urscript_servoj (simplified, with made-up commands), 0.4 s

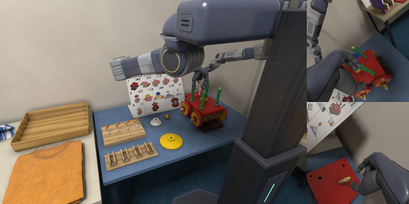R joints 41 74 -101 39 116 -40 -46, 662 -321 107, 0 0 -100, 86 51 0, 14, tips 15 26 125, 15 67 125, 6 44 74, -10 40 66, -22 39 59. L joints 24 72 -88 107 78 -60 -8, 349 -68 244, 1 -1 -100, -2 100 -1, 36, tips 15 -21 124, 24 -72 125, 6 -72 126, -10 -40 66, -22 -39 60. Torso joints 658. Base. Camera -343 458 625, 82 -30 -49, -35 -94 -2
right: servoj([0.7089, 1.2856, -1.7714, 0.6839, 2.0191, -0.7063, -0.8097])
right: rq_move(217)
right: set_thumb([0.015, 0.026, 0.125])
right: set_index([0.015, 0.067, 0.125])
right: set_middle([0.006, 0.044, 0.074])
right: set_ring([-0.010, 0.040, 0.066])
right: set_little([-0.022, 0.039, 0.059])
left: servoj([0.4230, 1.2630, -1.5284, 1.8742, 1.3635, -1.0486, -0.1468])
left: rq_move(159)
left: set_thumb([0.015, -0.021, 0.124])
left: set_index([0.024, -0.072, 0.125])
left: set_middle([0.006, -0.072, 0.126])
left: set_ring([-0.010, -0.040, 0.066])
left: set_little([-0.022, -0.039, 0.060])
set_torso([0.658])
set_base([0.000, 0.000, 0.0000])

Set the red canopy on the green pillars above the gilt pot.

right: servoj([0.7055, 1.2821, -1.7692, 0.6768, 2.0206, -0.7067, -0.8154])
right: set_thumb([0.014, 0.027, 0.124])
right: set_index([0.015, 0.068, 0.125])
left: servoj([0.8000, 1.2362, -1.5654, 2.0224, 1.4997, -1.1092, -0.3970])
left: rq_move(158)
left: set_thumb([0.015, -0.020, 0.124])
left: set_ring([-0.010, -0.040, 0.065])
left: set_little([-0.021, -0.039, 0.059])
set_torso([0.660])
set_base([0.000, 0.000, 0.0003])
